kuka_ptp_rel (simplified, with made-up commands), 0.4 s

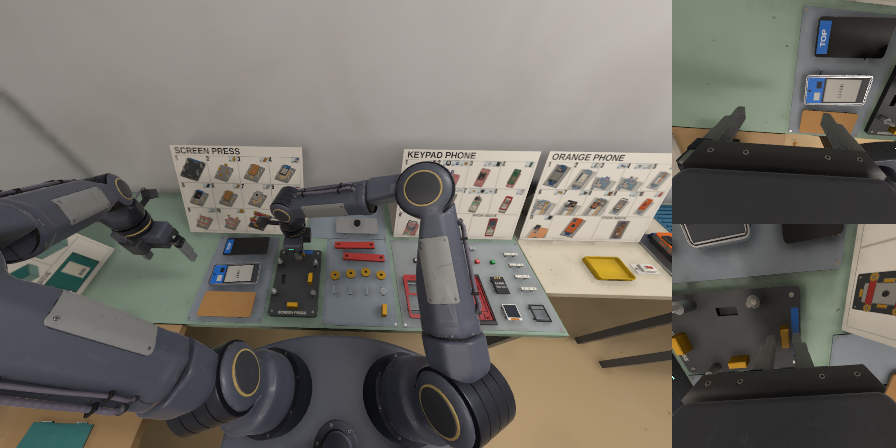R joints -21 64 36 82 -52 68 -15, 419 135 41, 0 0 -100, 100 1 0, 24. L joints 18 6 -17 103 -17 61 -28, 335 456 143, 0 0 -100, 0 -100 0, 110. Torso joints 481. Base. Camera 48 5 664, 62 2 -79, 3 -100 0

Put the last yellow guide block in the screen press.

R: PTP_REL {A1 7.44, A2 -8.90, A3 6.57, A4 13.14, A5 -0.67, A6 0.79, A7 -12.81}
L: PTP_REL {A1 0.03, A2 0.09, A3 -0.01, A4 0.04, A5 0.01, A6 -0.13, A7 0.00}
